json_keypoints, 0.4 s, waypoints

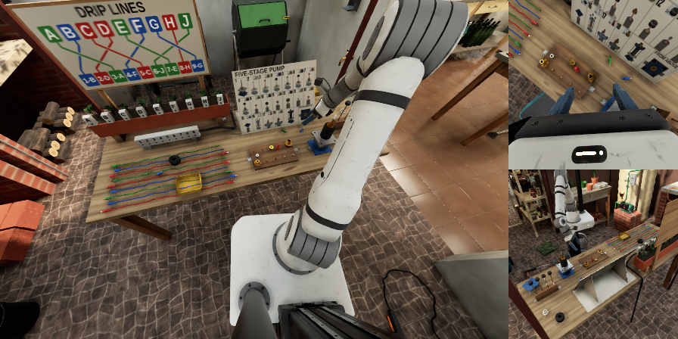R 599 -142 235, 27 37 -89, 81 -58 0, 74. Base. Camera -8 146 788, 52 -3 -85, -5 -100 0
{"arm": {"points": [567.6, -185.9, 342.3, 561.4, -114.4, 235.3, 637.6, -168.8, 235.5]}, "base": [0.0, 0.0, 0.000]}

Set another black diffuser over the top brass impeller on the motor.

{"arm": {"points": [562.0, -46.9, 315.5, 549.2, 23.7, 208.5, 630.1, -23.4, 208.7]}}
